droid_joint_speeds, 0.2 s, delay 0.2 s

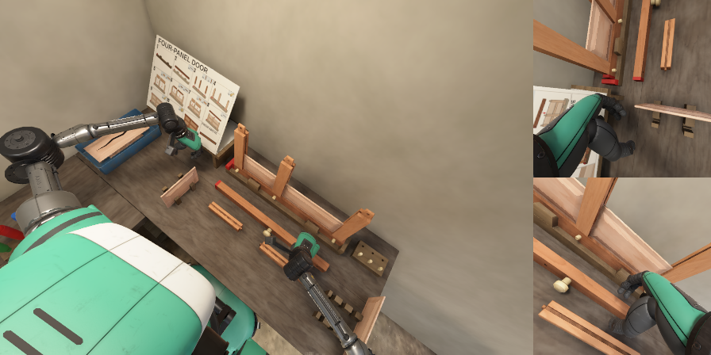R joints 74 65 -93 131 33 -68 77, 422 -170 114, 0 0 -100, 100 2 0, 48, tips 16 15 125, 24 78 126, 6 78 125, -10 40 66, -21 39 60. L joints 88 80 -87 108 84 -74 -19, 431 375 181, -20 40 -89, -65 62 43, 48, tips 15 -15 124, 24 -79 125, 7 -78 125, -10 -40 66, -21 -39 60. Torso joints 306. Base. Camera 139 -117 964, 45 21 -87, 59 -80 12

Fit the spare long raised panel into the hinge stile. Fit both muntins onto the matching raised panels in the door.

[-0.30, 0.04, -0.15, 0.03, -0.50, 0.07, 0.27, 0.49, 0.000, 0.000, 0.000, 0.000, 0.000, 0.000, 0.000, 0.000, 0.000, 0.000, 0.000, 0.000, 0.000, 0.000, 0.000, -0.22, -0.12, -0.03, 0.51, -0.70, 0.25, 1.41, 0.50, 0.000, 0.000, 0.000, 0.000, 0.000, 0.000, 0.000, 0.000, 0.000, 0.000, 0.000, 0.000, 0.000, 0.000, 0.000, 0.000, 0.000, 0.000, 0.00]
